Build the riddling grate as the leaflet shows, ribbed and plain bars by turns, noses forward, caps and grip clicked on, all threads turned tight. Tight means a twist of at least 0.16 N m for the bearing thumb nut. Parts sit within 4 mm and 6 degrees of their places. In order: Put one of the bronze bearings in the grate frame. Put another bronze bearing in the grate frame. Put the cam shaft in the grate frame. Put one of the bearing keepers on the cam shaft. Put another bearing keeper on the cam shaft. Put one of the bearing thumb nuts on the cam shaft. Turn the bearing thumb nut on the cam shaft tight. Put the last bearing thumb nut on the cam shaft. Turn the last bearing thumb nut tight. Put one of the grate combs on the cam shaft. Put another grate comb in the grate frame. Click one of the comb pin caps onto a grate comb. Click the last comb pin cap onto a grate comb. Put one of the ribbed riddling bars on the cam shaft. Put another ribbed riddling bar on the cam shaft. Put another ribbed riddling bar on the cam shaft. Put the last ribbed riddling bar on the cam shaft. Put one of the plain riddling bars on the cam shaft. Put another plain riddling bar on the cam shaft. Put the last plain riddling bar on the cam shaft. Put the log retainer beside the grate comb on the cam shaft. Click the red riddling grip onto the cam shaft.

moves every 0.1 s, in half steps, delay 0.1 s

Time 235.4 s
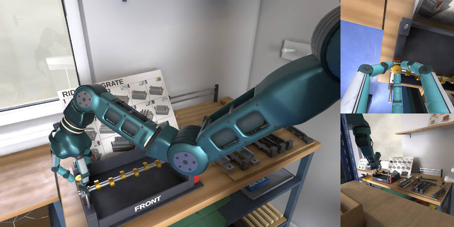C528 R435611372500600501595499531024t500479652i515509652m482511653e510576355

R500498500497382501500i502501500
R500498500498384499500t500505500i497498501m503498501
R500498500498388499500t500505500i497498501m503498501
R500500500498410499500
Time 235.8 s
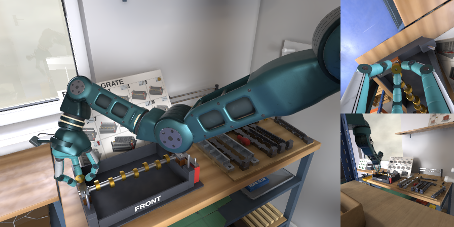C528 R435611372500600501541499591026t500478652i517510652m481511652e502564362

Rt500499500i499500500m505497500
R502498501500510500500t500505498i493496496m506496497
R502500501500562500500t500511495i486492492m512493493
R502500501500596500500t500513495i485491492m513493493
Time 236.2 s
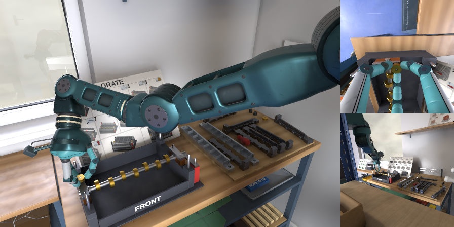C528 R435611372500600501508499600021t500479653i515509653m484509653e497556363

R501498498500612500500t500513494i486492492m513493492
R501498498500616500500t500514494i485491491m514492492
R501498498501616503500t500515493i483490490m516490491
R499498497501616503500t500508496i490494495m509494495
